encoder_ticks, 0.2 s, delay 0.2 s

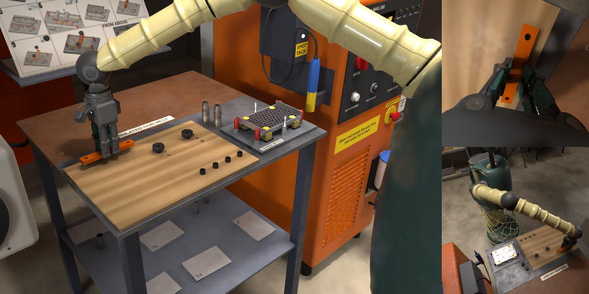R joints 117 3 36 66 -39 -62 -36, 917 11 49, 0 0 -100, 95 -30 0, 24. Torso joints 576. Camera 123 692 646, 45 -73 -52, -85 -52 -1
3375,2084,2462,2803,1610,1342,1633,24,576

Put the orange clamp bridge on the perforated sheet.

3479,2144,2417,2945,1639,1377,1800,0,575
